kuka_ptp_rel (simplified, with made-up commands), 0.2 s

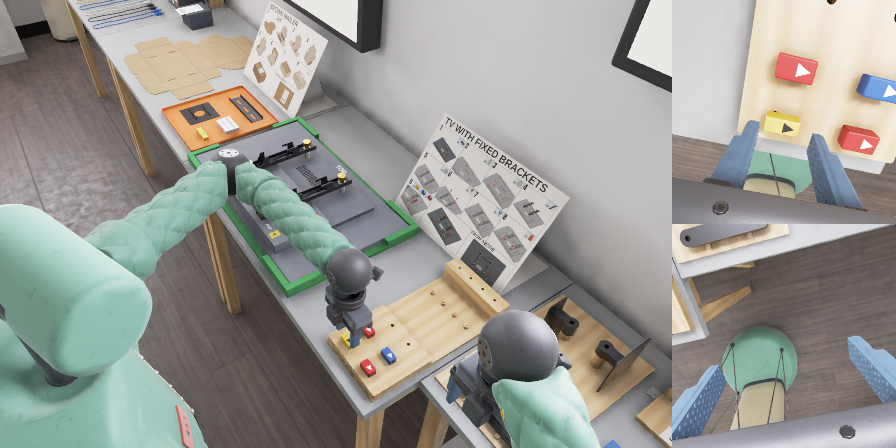R joints 103 68 -79 134 -71 103 -112, 519 -296 289, 0 0 -100, 0 -100 0, 110. L joints 73 40 -78 133 80 -99 90, 534 70 61, 0 0 -100, 0 -100 0, 44. Torso joints 578. Camera 161 -462 1019, 39 61 -69, 84 -54 0

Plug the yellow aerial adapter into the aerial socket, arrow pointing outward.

L: PTP_REL {A1 -0.04, A2 0.11, A3 0.00, A4 0.03, A5 -0.02, A6 0.03, A7 -0.08}
